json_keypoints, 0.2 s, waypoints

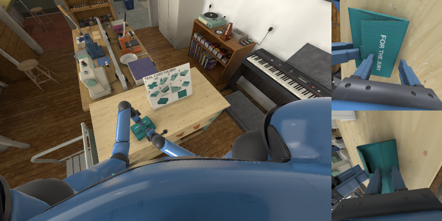R 403 55 49, 63 32 -70, -63 -32 -71, 27. L 490 108 76, -6 -22 -97, 88 46 -16, 64. Base. Camera 94 -14 876, 49 -11 -87, -21 -98 0
{"right": {"points": [326.9, 16.1, 133.7, 417.7, 62.3, 66.0, 387.9, 47.3, 32.4]}, "left": {"points": [497.0, 134.9, 192.7, 526.9, 127.4, 69.4, 453.3, 89.2, 82.4]}, "base": [0.0, 0.0, 0.000]}

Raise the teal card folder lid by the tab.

{"right": {"points": [327.3, 15.8, 132.0, 417.6, 61.7, 63.4, 387.8, 46.7, 30.3]}, "left": {"points": [502.3, 137.4, 188.3, 530.5, 129.7, 64.6, 457.2, 91.5, 78.6]}, "base": [0.1, 0.0, 0.000]}
